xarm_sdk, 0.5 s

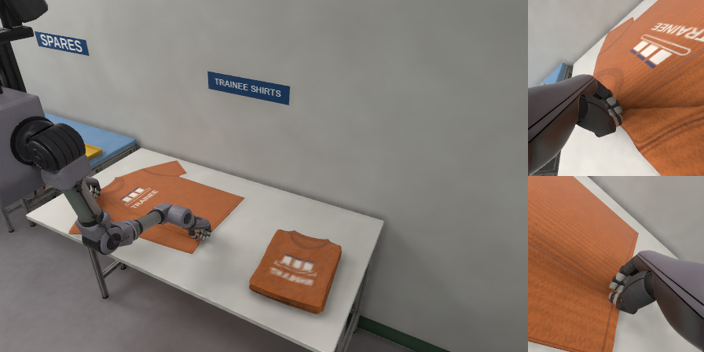R 503 -256 815, 1 0 -100, 100 -1 1, 3, tips 15 41 122, 22 59 125, 5 58 124, -11 54 122, -30 55 109. L 507 361 814, 0 0 -100, -100 1 0, 0, tips 16 -44 121, 21 -58 124, 5 -59 124, -12 -56 122, -30 -56 109. Base. Camera -467 -1044 1900, 76 37 -53, 45 -89 2
right.set_servo_cartesian([502.6, -256.1, 815.3, 179.6, 0.0, 89.5])
right.set_gripper_position(25)
right.move_thumb(15.0, 40.8, 122.2)
right.move_index(21.5, 58.9, 124.8)
right.move_middle(5.0, 58.3, 124.4)
right.move_ring(-11.4, 54.4, 122.0)
right.move_little(-29.8, 55.3, 109.4)
left.set_servo_cartesian([506.7, 361.4, 814.4, -179.7, -0.1, -90.6])
left.set_gripper_position(0)
left.move_thumb(15.6, -43.6, 121.5)
left.move_index(21.4, -57.7, 123.9)
left.move_middle(5.0, -59.2, 123.9)
left.move_ring(-11.5, -56.0, 122.3)
left.move_little(-29.9, -56.0, 109.4)
base.move(0.0, 0.0, 0.0)

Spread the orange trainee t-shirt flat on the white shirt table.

right.set_servo_cartesian([500.4, -256.2, 832.0, 179.2, 0.0, 89.5])
right.set_gripper_position(0)
right.move_thumb(18.6, 65.3, 111.0)
right.move_index(20.5, 43.6, 119.1)
right.move_middle(5.0, 52.1, 122.0)
right.move_ring(-11.5, 54.1, 121.9)
right.move_little(-30.2, 56.0, 109.4)
left.set_servo_cartesian([505.4, 361.0, 831.1, -178.8, 0.0, -90.1])
left.move_thumb(18.6, -64.4, 111.3)
left.move_index(20.4, -44.5, 118.7)
left.move_middle(5.0, -52.2, 122.0)
left.move_ring(-11.7, -55.2, 122.0)
left.move_little(-30.1, -55.9, 109.4)
